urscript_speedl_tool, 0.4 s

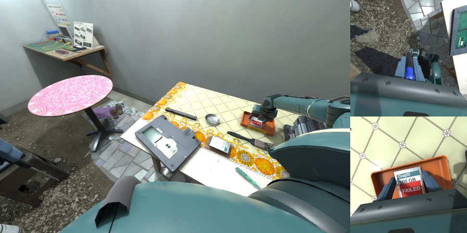R 529 553 529, 21 93 30, 86 -3 -50, 69. L -361 240 117, 0 100 0, 94 0 34, 17. Base. Head -20 45. Camera 573, 0 71 71, 100 0 0

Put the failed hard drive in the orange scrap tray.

speedl(in_tool([0.003, 0.001, -0.007, 0.00, -0.01, 0.00]), a=5) # right
rq_move(67) # right
speedl(in_tool([0.000, 0.000, 0.000, 0.00, 0.00, 0.00]), a=5) # left
rq_move(255) # left
set_base([0.000, 0.000, 0.000])
set_head([0.00, 0.00])
